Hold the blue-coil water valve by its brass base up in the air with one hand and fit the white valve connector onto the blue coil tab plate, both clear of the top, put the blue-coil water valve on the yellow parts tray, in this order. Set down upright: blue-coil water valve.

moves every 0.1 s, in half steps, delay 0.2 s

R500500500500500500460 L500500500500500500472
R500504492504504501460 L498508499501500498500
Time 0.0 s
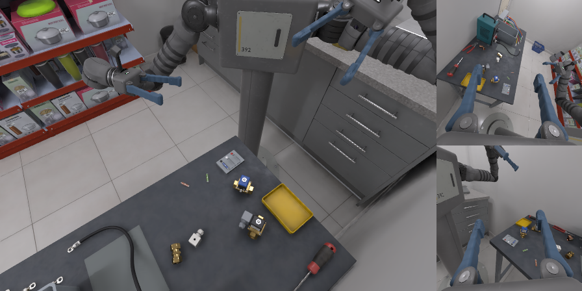C554 R461610384596507472476471408124e417660463 L552572358429550450433475570124e658596376

R503512481509510502460 L493518496505498495500
R507522463515518502500 L485534491510498491500
R509532444524528504460 L480550486515496486500
R510538432530534505466 L475562484516496483500
R510542425533538506500 L473568482518496481500
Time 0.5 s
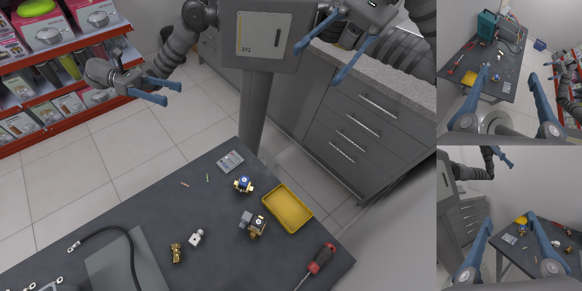C554 R462612380594510467470476408077e418660463 L550576357431553451432475569096e657596375

R510542425533540506500e514510488 L473570482518496481500
R510544425533540506500 L475570482520496481500
R510544425533540506500 L473570482520496481500
R510544423533540506500 L473570482520496481500
R510542423533542506500 L473570484520496481500
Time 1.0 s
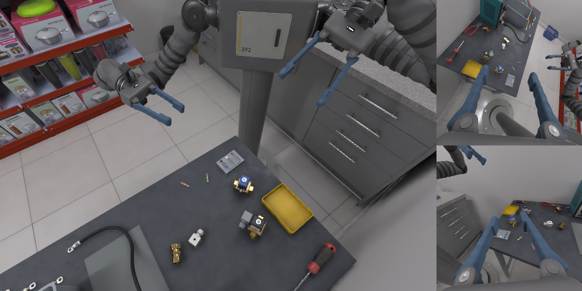C554 R464620367584522450450493414050e420662461 L545588354439567457428476565096e651595370

R508542426533542506500e503496462 L473570484519496479500
R509544428533540506500 L475570484519496479500
R508544426533540506500 L473570482518494481500
R510544425533540506500 L475570482518494481500
R511542427533540506500 L473570484518496481500
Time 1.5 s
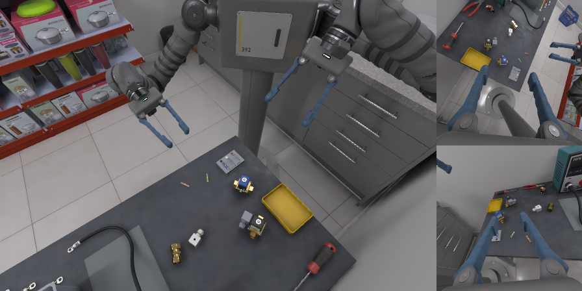C554 R466630350564540435426510433050e420661454 L539604350452581467422478559096e642594364

R509544428533540506500 L473568482518496481500
R509544428533540506500 L473568482520496481500
R509544428533540506500e494456421 L473568484520496481500
R509544430533540508500e486440419 L473568484520496481500
R509542430533540508500e481426416 L473568484518496481500
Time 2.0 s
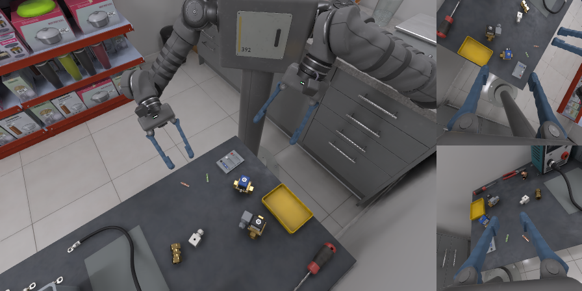C554 R468639335544558432411520459050e420656441 L534618346465591477417481553096e633595360

R507544430533540508500e486420413 L473568482518496481500
R507544430533540506500e495416408 L475568482518496481500
R508544432534540506500e508416407 L475568484518494481500
R508542432533540506500e517414405 L475568484518494481500
R508542432533540506500e529412404 L473568484518496481500
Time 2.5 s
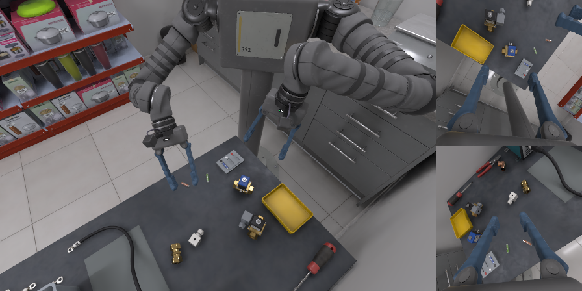C554 R470648320522575438403521491050e418642424 L528632343479597490414486548096e622596356

R508542432533538506500e540412405 L473568484518496481500
R508542432533538506500e555412406 L473568484518496481500
R508540432533538506500e569414406 L473568482518496481500
R510540434533540506500e584414409 L473566482518496481500
R510540434533540506500e601416411 L473566484518496481500
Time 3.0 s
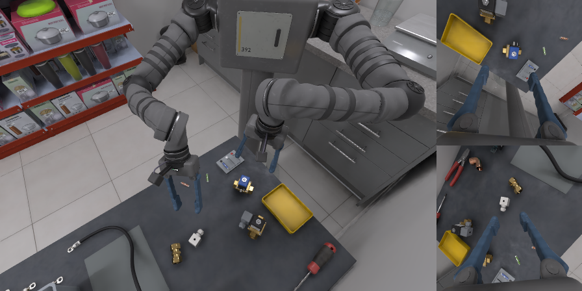C554 R472657306504589455404516522050e424625404 L523646340493600503411492544096e609599354

R510540434533538506500e624418413 L473566484518496481500
R510534440529534507500e634430425 L476560486516496483500
R507526453522528505500e628446443 L481548488511496487500
R507516469514520505500e596464463 L488532493508496492500
R504508483e561478480 L493518496
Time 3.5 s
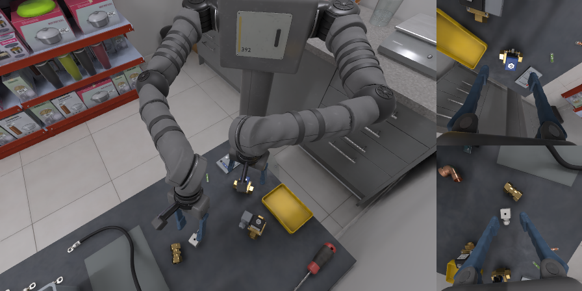C554 R474666293491597477413504549050e446608386 L517660336506598517409498541096e594601353

R504504491502504501500e529488491
hold
hold
R502500500
hold
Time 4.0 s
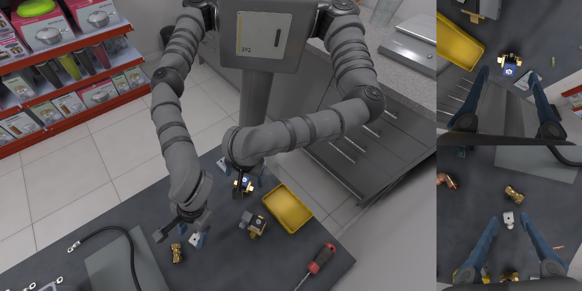C554 R474667290488598483417500555050e459603381 L516663335508598519408500540096e588602353

hold
R502508501 L500510498
R504516501 L499522496
R506526500500502500500e506504499 L498536492
R506534500 L498546490
R504536499 L500552492
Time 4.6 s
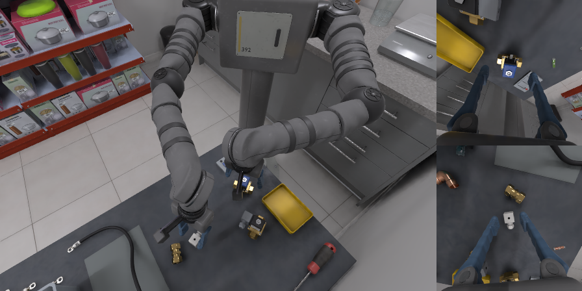C554 R475668290489598482417500555050e459603381 L516665335508598519408500540096e588602354

R502536500 L499552494
R500534498 L501550498
R500534498 L500544500
R500528498 L501536504
R500522498 L500528502
